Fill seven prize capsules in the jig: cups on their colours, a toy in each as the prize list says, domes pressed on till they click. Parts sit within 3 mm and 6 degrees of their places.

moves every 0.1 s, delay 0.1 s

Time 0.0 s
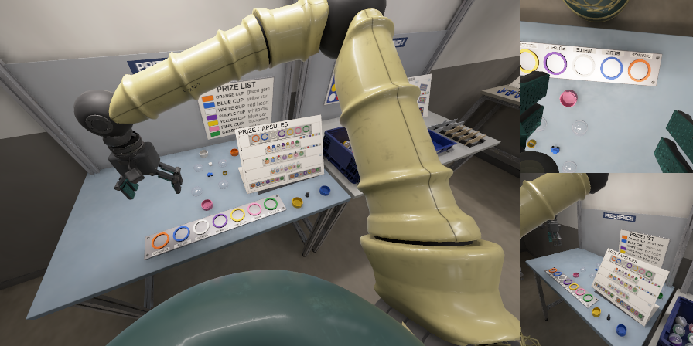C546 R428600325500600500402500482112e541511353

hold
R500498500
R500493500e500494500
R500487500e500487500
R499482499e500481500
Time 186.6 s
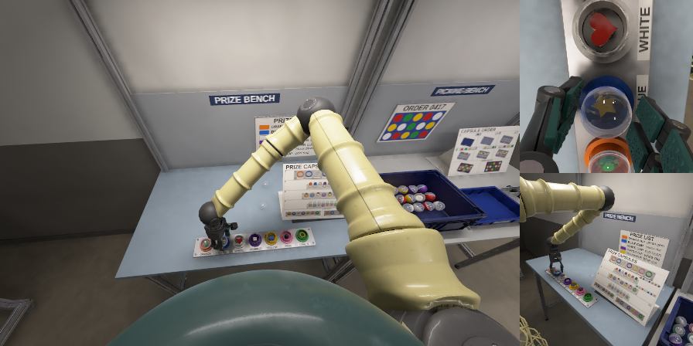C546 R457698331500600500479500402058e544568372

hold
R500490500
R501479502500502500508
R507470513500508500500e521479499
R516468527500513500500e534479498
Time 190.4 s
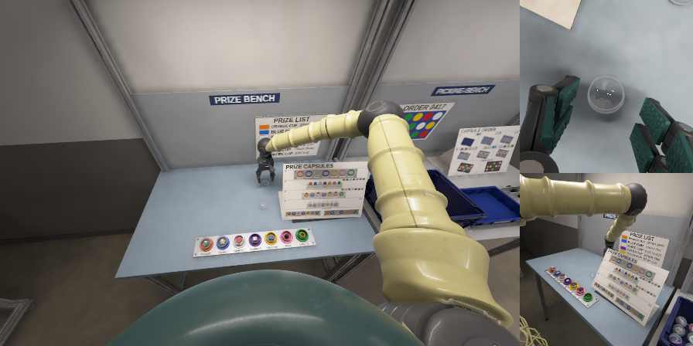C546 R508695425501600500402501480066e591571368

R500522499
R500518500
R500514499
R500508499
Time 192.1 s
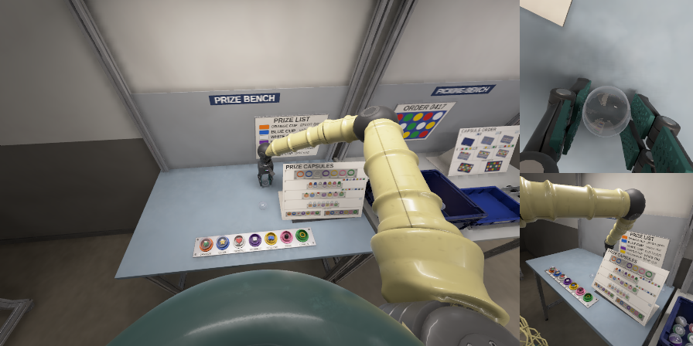C546 R508697423500600500402501480044e590573368

R484463456
R480475444499500500500
R478486438
R478492436
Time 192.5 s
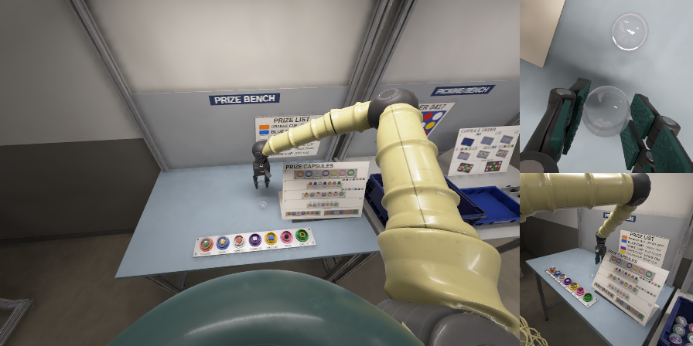C546 R500683400500600501402500480044e594557366

R478496435
R477498435
R476501435e481498505
R475504436
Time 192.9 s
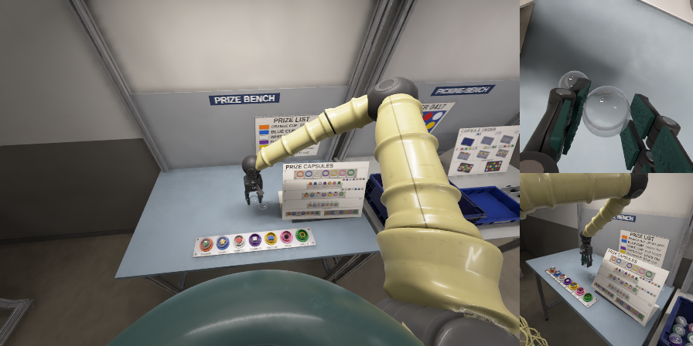C546 R491682372500600501402500480044e588553367

R475508437
R476512438
R477516441e467515509
R480518447
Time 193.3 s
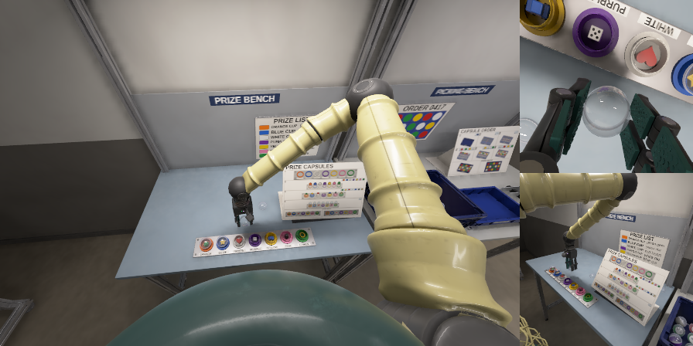C546 R481688345500600501402500480044e573557370

R486519463
R492517479
R497510491
hold
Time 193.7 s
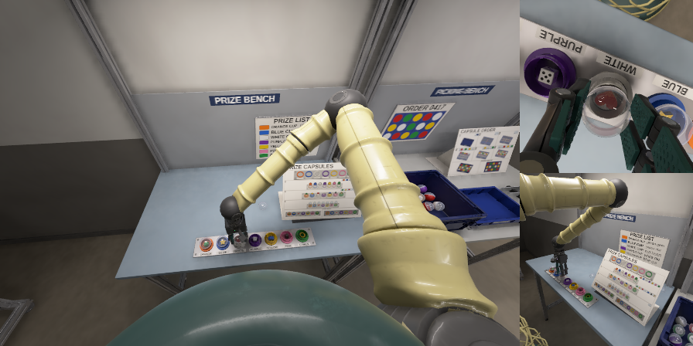C546 R477694333500600500402500480045e564563372

R500500500
hold
R499501500500500500494
R500506501
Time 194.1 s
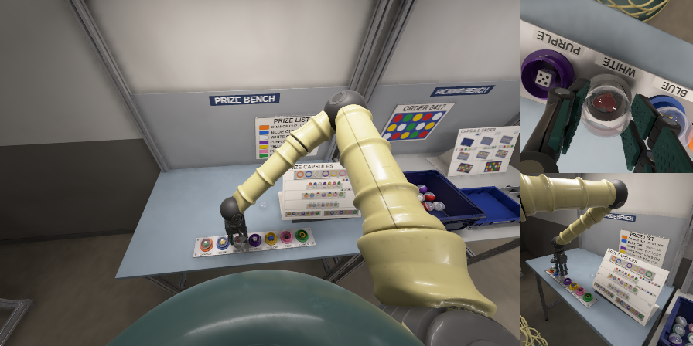C546 R477694333500600500402500480046e564563372

R500510500500500500490
R500509500
R499506500
R499505500
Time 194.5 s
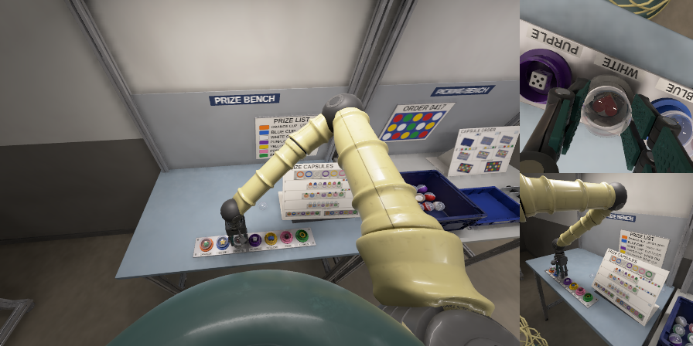C546 R477698334500600500402500480046e563566372

R500507500
R500510500
R500512500
R500512500
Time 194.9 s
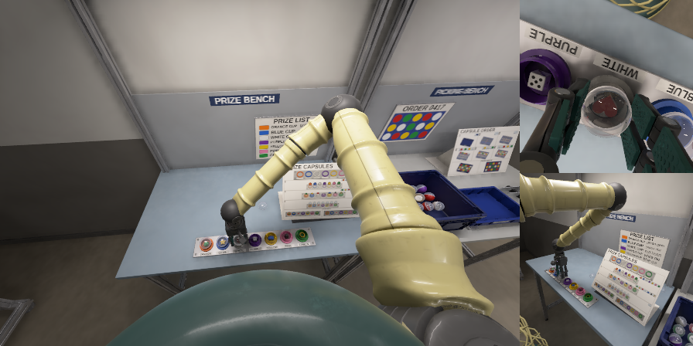C546 R476699334500600500402500480046e562566373

R500511500
R500507500
R500502500
R500498500e504500500
R500495500
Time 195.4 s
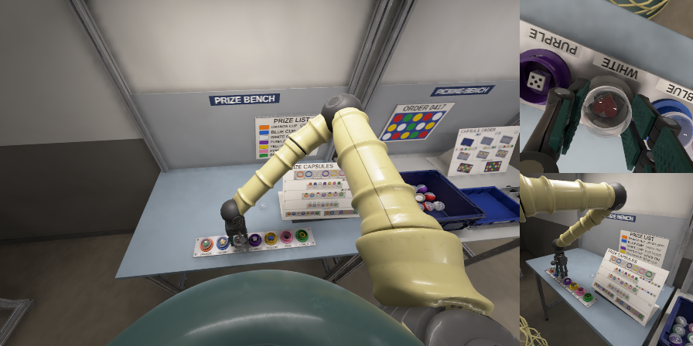C546 R477698333500600500402500480046e563566372

R500495500
hold
hold
hold
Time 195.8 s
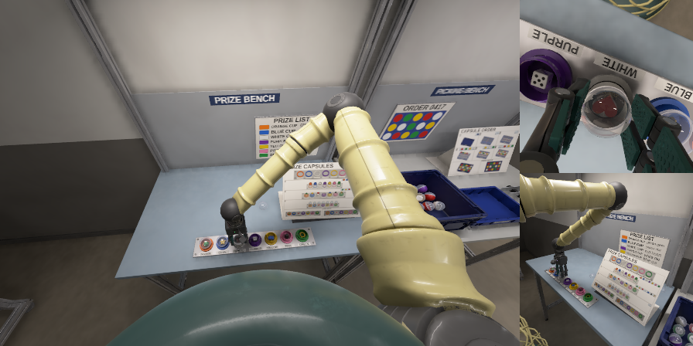C546 R477696334500600500402500480046e564565372

R500501500500503500500
R500503500500505500500
R499504500
R499504500500501500512
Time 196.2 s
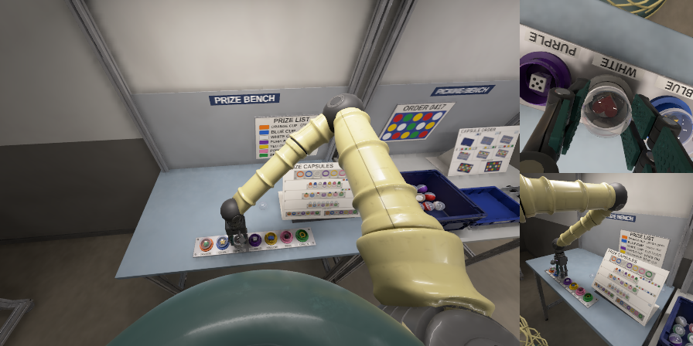C546 R476698334500600500401500485046e564566372

hold
hold
hold
hold
hold
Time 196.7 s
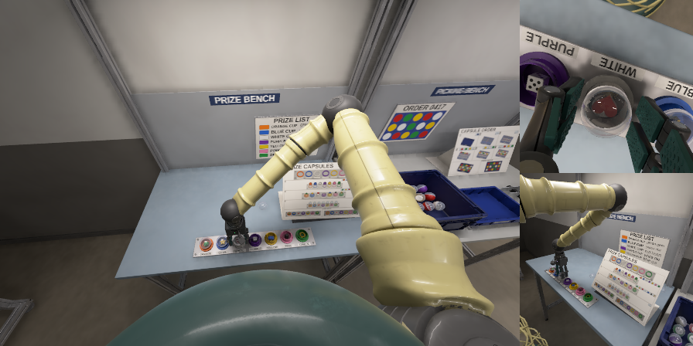C546 R476698334500600500401500485058e564567372

R500491500
R501481501500500500508
R506472510
R512469521e528474494
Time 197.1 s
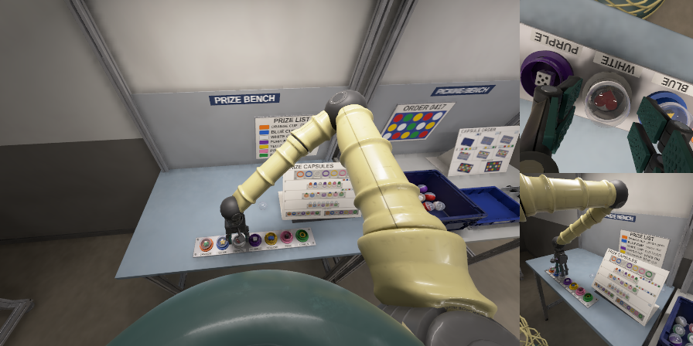C546 R477693334500600500401500485066e565563372

R520474535e538479492
R526485545
R529494550
R529498551
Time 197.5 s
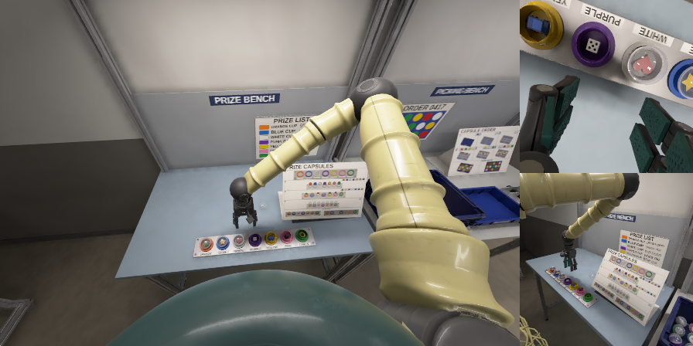C546 R488683353500600500401500485066e583553367

R529501551
R528503551e528505493
R526505548
R522506543
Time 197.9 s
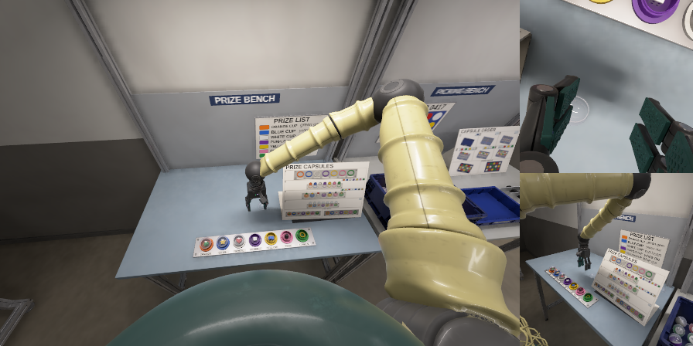C546 R500684376500600499401500485066e595555365

R516506531
R509506518
R504504508
hold
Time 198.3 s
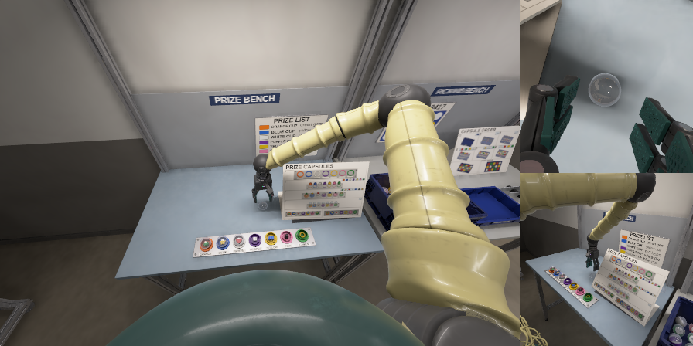C546 R504687385500600499401500485066e598557364

hold
hold
R500507499
R500516499
R500523499
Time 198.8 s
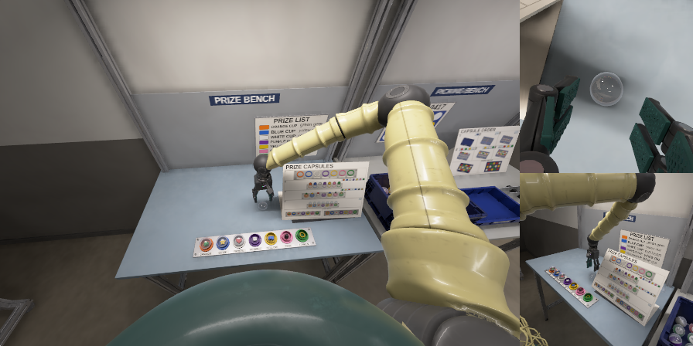C546 R505689385500600500401500485066e598559365

R499526500
R499525499
R499521500
R500517499
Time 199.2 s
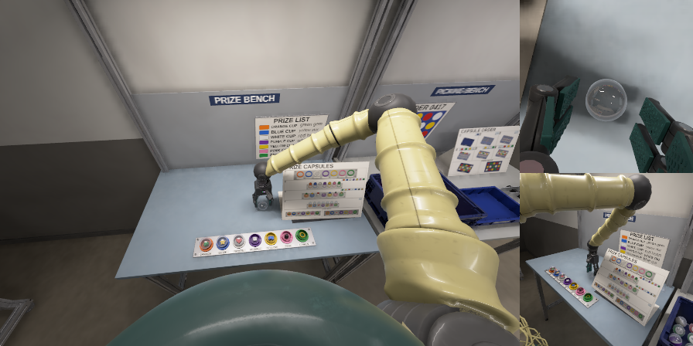C546 R504700385500600500401500485066e594565367

R500514499
R500508500
hold
R500499500
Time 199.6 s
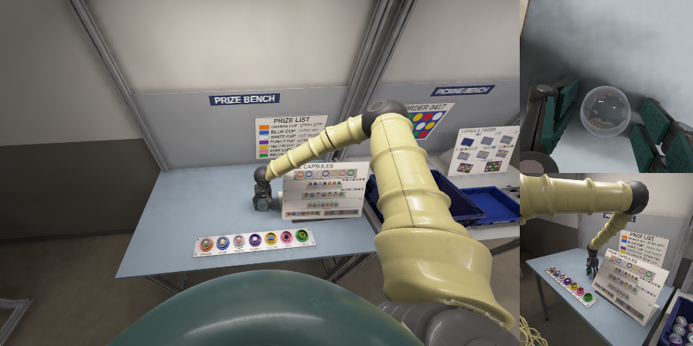C546 R505705385500600500401500485066e593568367

hold
hold
hold
R500500500500500500478
hold
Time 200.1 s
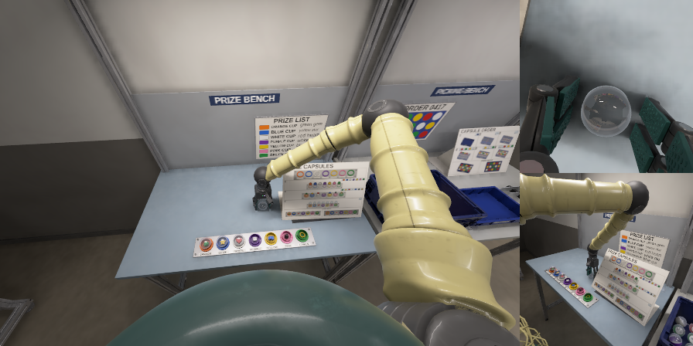C546 R505705385500600500401500485066e593568367

hold
hold
hold
hold
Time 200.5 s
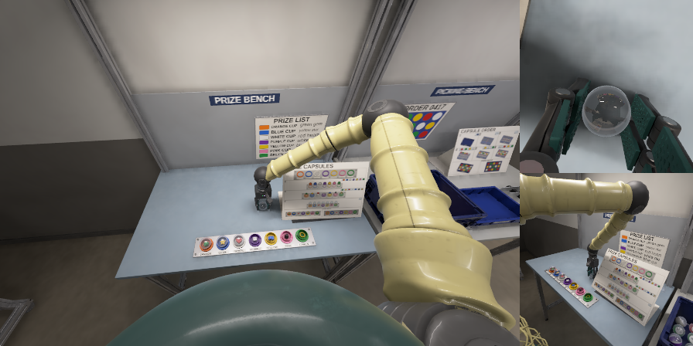C546 R505705385500600500401500485045e593568367

R500494500
R500484500
R498471492
R495459478e510474493
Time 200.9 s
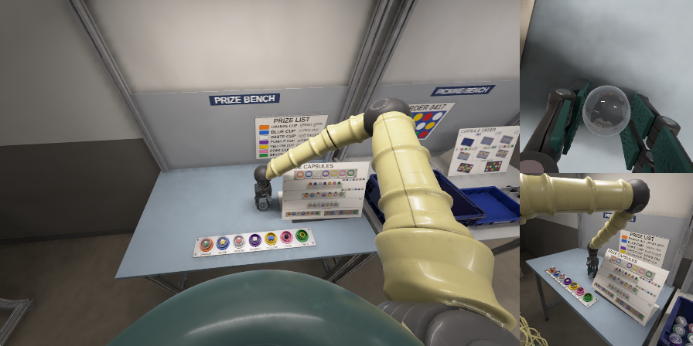C546 R505700385500600500401500485044e595563366

R493457463e510473492
R490465450
R489480442
R488498438
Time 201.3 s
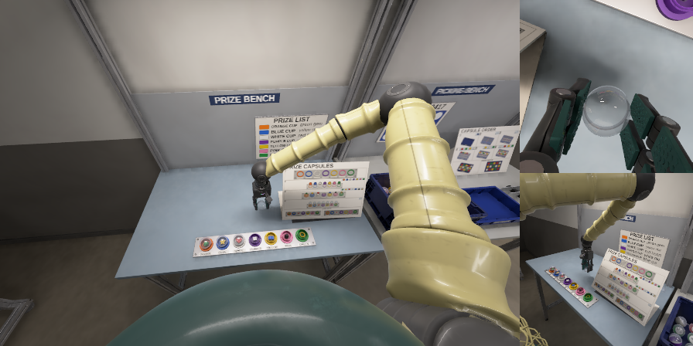C546 R502684368500600501401500485044e597552364

R487514439e480511509
R487524444e478522512
R489524455e478523511
R492517468e482520507
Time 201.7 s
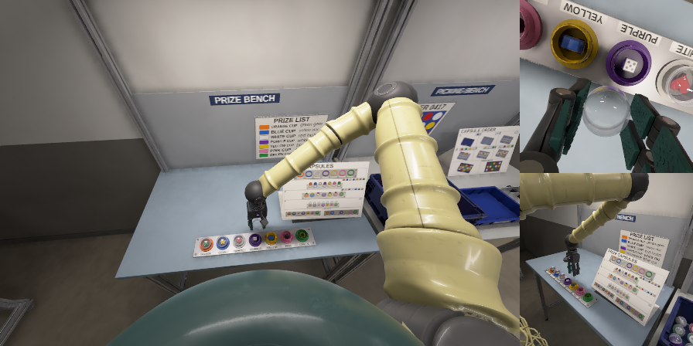C546 R498689345500600500401500485044e590557367

R495509481
R498503492
hold
hold
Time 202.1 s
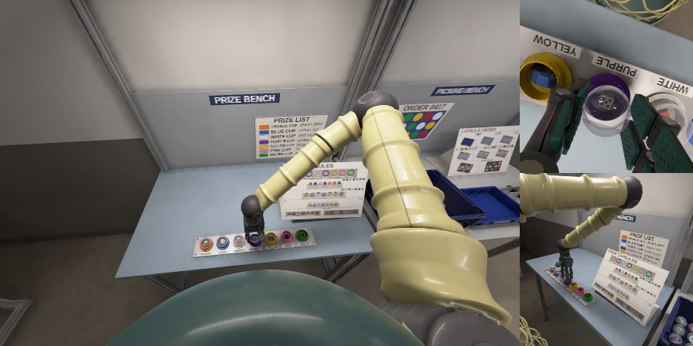C546 R495694335500600500401500485045e584562369

hold
R500506500500500500494
R500511500500500500490
R500510500
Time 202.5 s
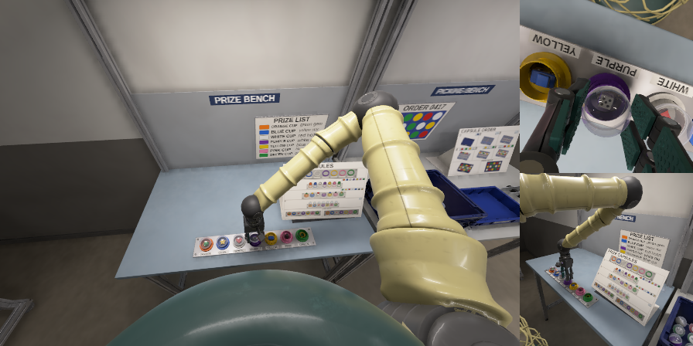C546 R495696336500600500401500485046e584564369

R500505500
R500505499
R500508499
R500510500
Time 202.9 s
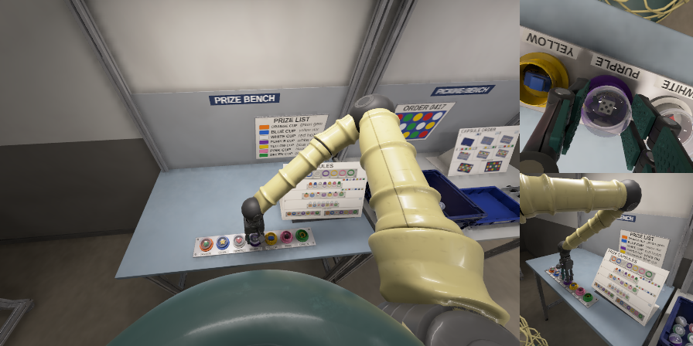C546 R495698336500600500401500485046e583565370

R500512500
R500512500
R500511500
R500506500
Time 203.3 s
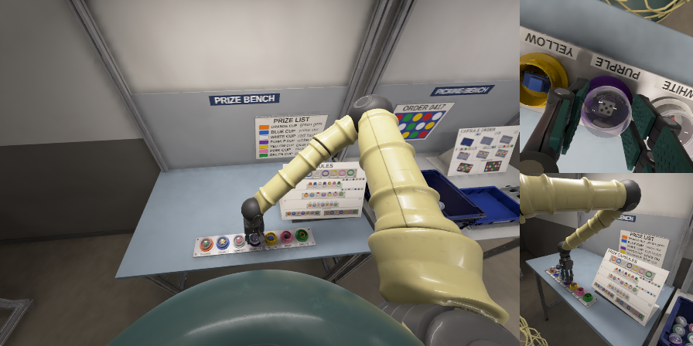C546 R495698336500600500401500485046e583565370

R500501500
R500497500
R500495500
R500495500
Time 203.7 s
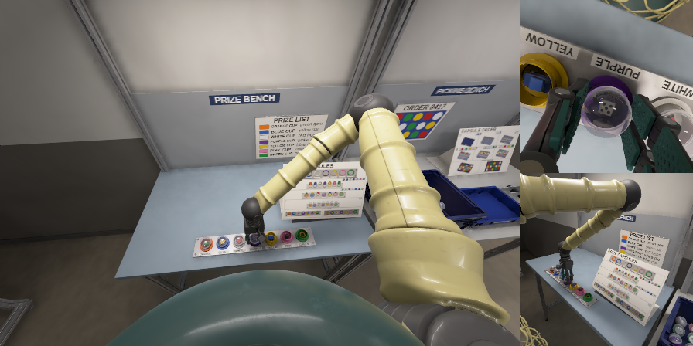C546 R495697335500600500401500485046e583564369

hold
hold
hold
R500501499
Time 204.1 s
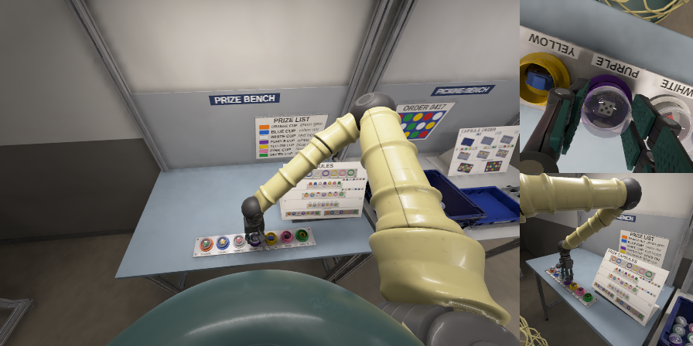C546 R495696336500600500401500485046e583564369

R500502499
R500504499
R500504500500500500512
hold
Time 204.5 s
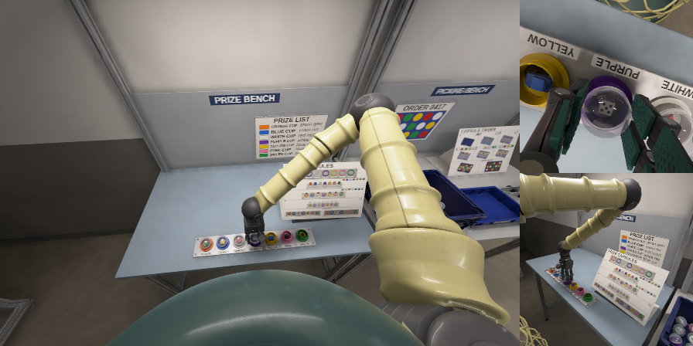C546 R496698335500600500401500485046e583565369

hold
hold
hold
hold
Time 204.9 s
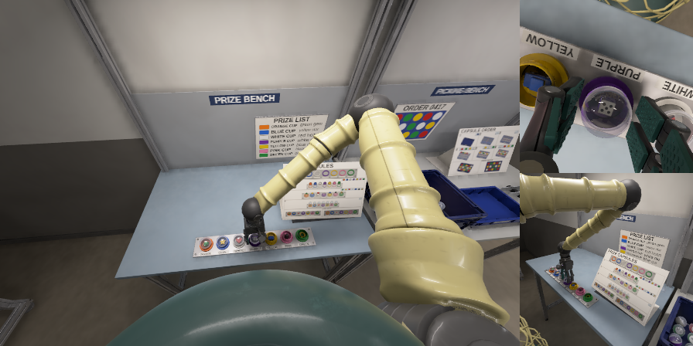C546 R496698335500600500401500485058e583565369

R500490500e504496498
R501479502500500500508e509486496
R504470515e516474493
R507468531e522470490
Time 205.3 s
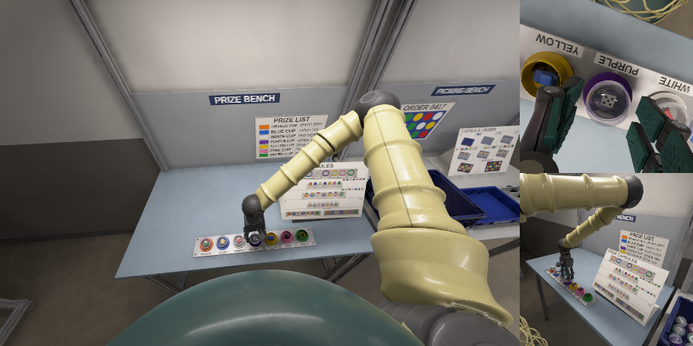C546 R496692336500600500401500485064e585562368

R509476548500501500500e523477489
R510486558e520487491
R509492563e517494493
R508495563
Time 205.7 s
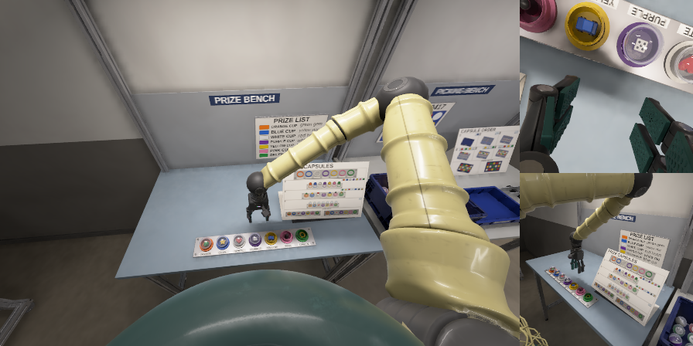C546 R500682362500600500401500486066e596552364

R506498562
R505498564501501500500
R506499564
R507499563
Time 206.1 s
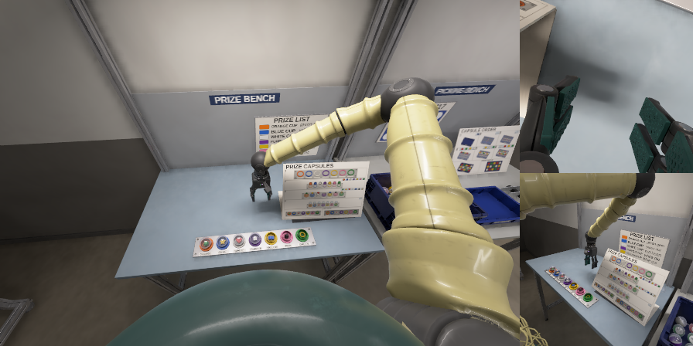C546 R503681390500600499401500486066e598554364

R508499563501501500500
R511499562
R517500560
R524500557
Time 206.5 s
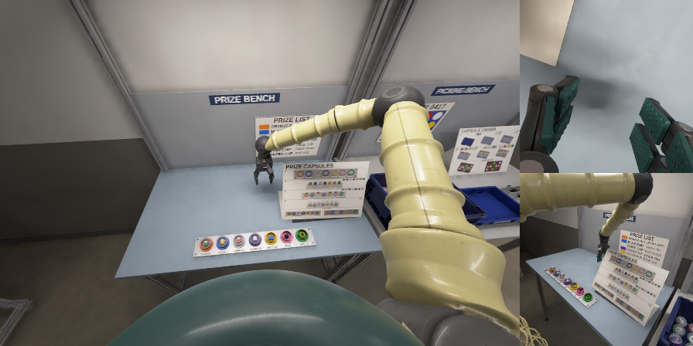C546 R508680417499600499401499487066e596559365

R535502551
R543503545501501499500
R550504537
R554506531
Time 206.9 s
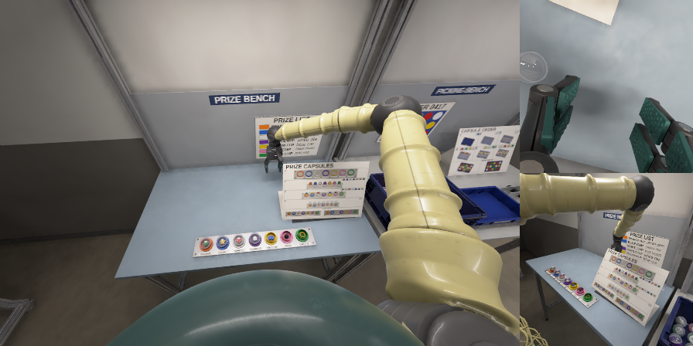C546 R525682437500600499401500488066e601565364

R554507524501501500500
R550509518
R538509512
R523507507
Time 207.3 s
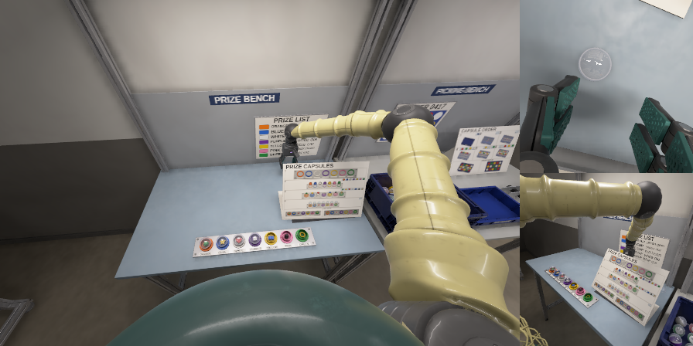C546 R546685446499600499401499489066e609570361

R510504503
hold
hold
hold
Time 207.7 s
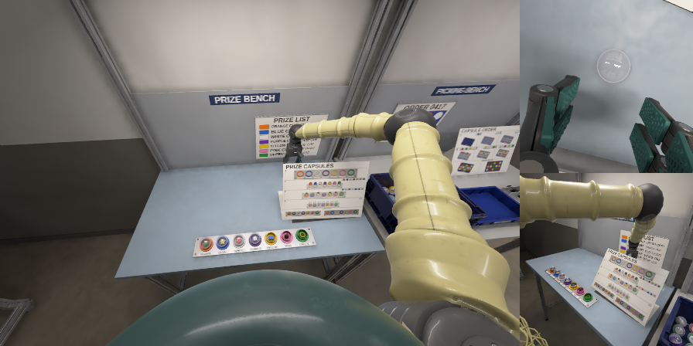C546 R549686447500600500401500489066e610571361

hold
R500496491
R501493482
R502497478
R501503480
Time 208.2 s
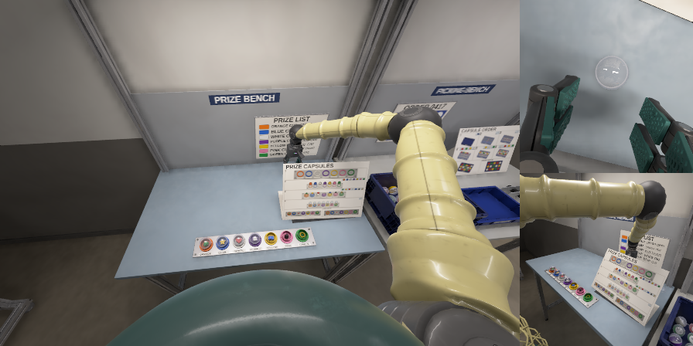C546 R549685442500600500401500489066e615568359

R500505488500500500500
hold
hold
hold
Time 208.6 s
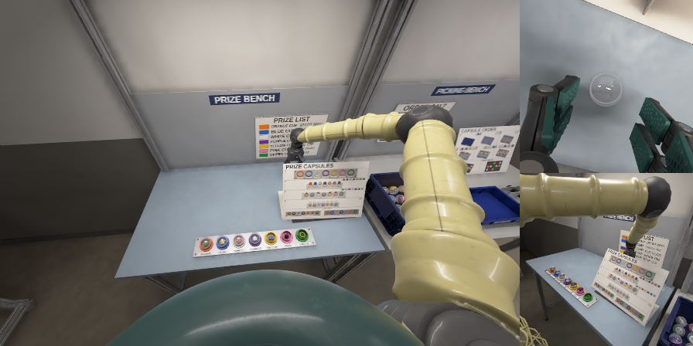C546 R550686438500600500401500489066e616568358

hold
hold
R500507500
R500515500
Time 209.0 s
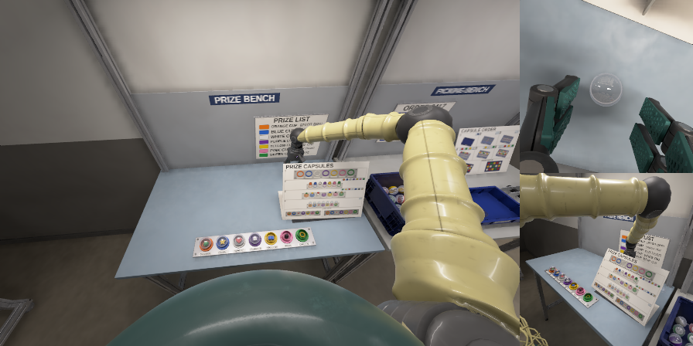C546 R550686438500600500401500489066e616569358

R500523500
R499526500
R499525499
R499521500
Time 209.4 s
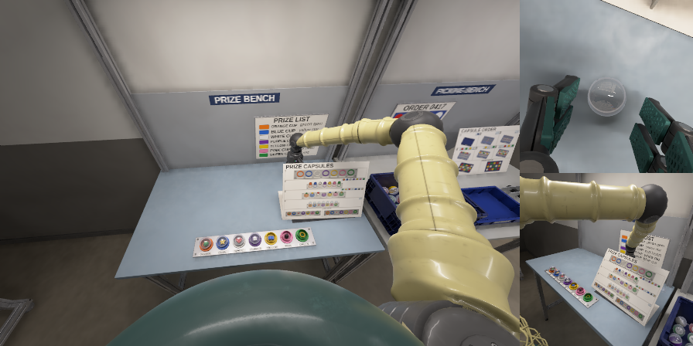C546 R550697438500600500401500489066e613575360

R500517500
R500514499
R500507499
hold
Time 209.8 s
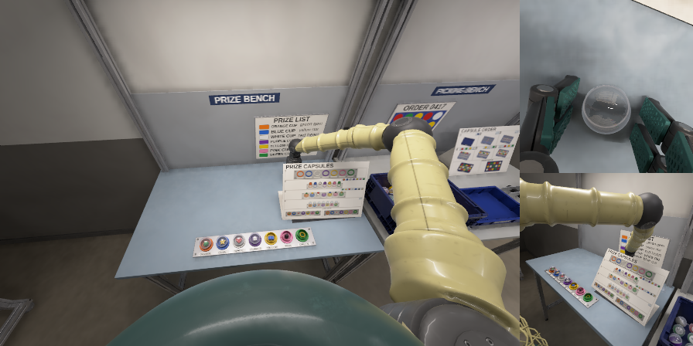C546 R550704438500600500401500489066e612578361

hold
hold
R499500500500500500479
hold
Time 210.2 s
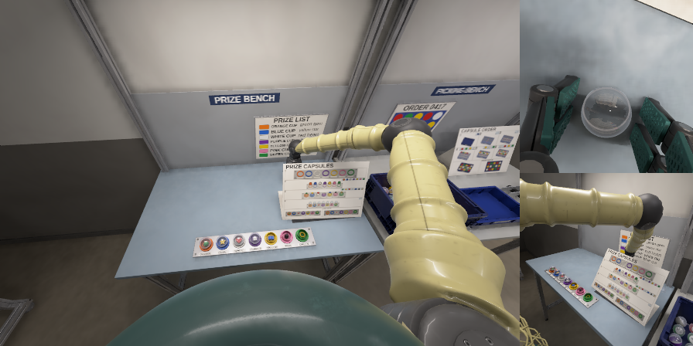C546 R550704438500600500401500489066e612578361

hold
hold
R500499500500500500497
hold
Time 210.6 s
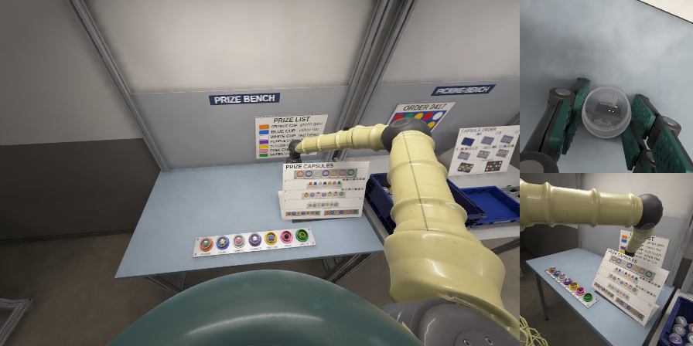C546 R550704438500600500401500489045e612578361

R500498499
R500490499
R498478499
R488465497
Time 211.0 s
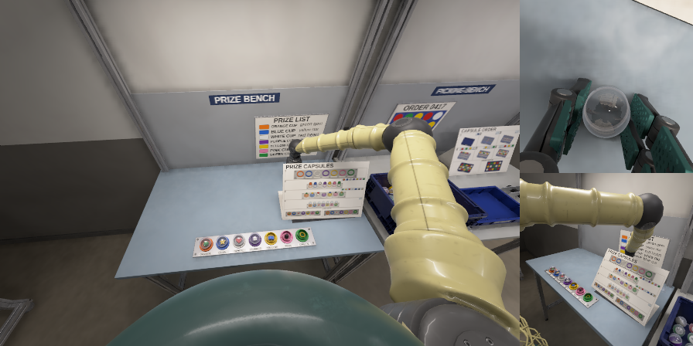C546 R550703438500600500401500489044e612577360

R476457495
R460461491
R447470489
R440479487
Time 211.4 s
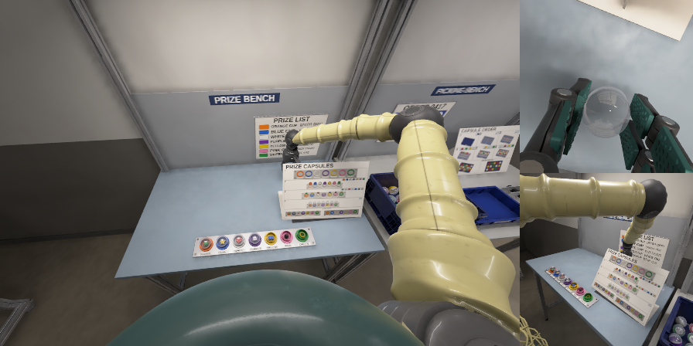C546 R537685435500600500401500489043e609566361

R440484483
R447487472
R456491460
R473495448e496483499
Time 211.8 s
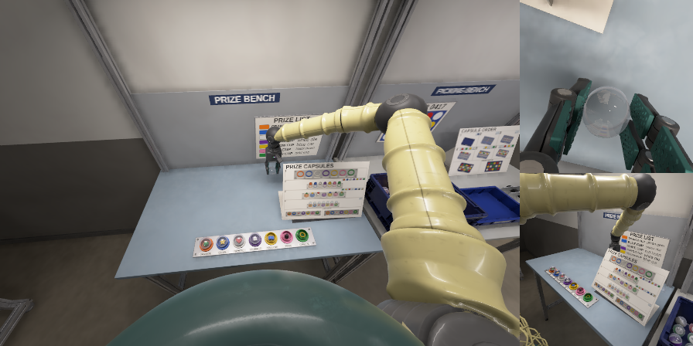C546 R516679427500600500401500489043e600562364

R488499440
R499502436
R504504435
R505504436
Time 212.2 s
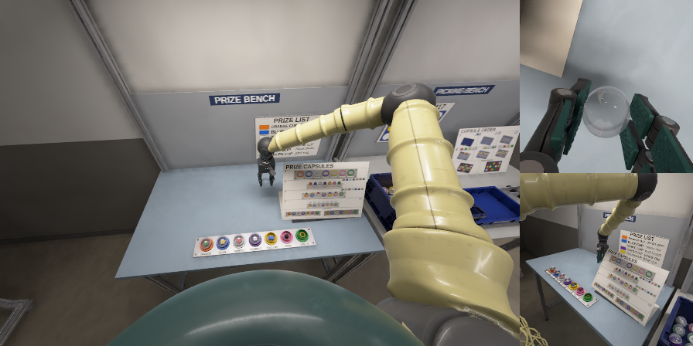C546 R509679399500600501401500489043e603554362

R506506436
R506508436
R506509437
R506511437e507506498
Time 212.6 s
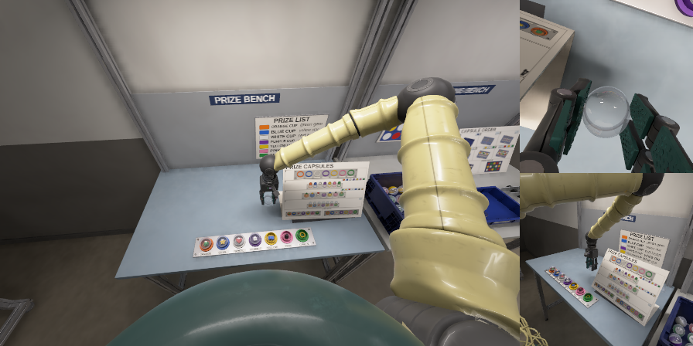C546 R512682371500600501401500489043e607551359

R505513438e503510501
R504517442e499515504
R502519449e495519506
R501520464e494520506
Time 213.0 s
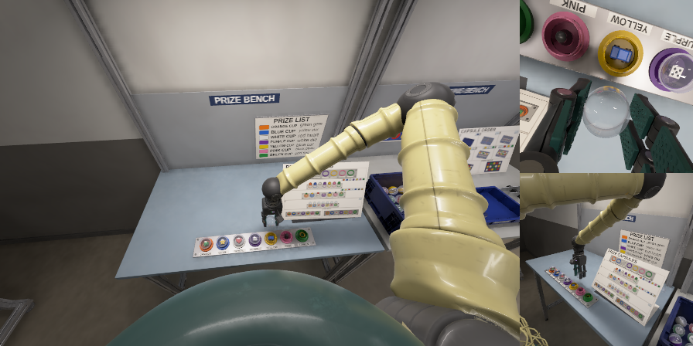C546 R514689346500600501401500489043e607558361

R500516481e495517504
R500509492e498509502
R500503497
hold
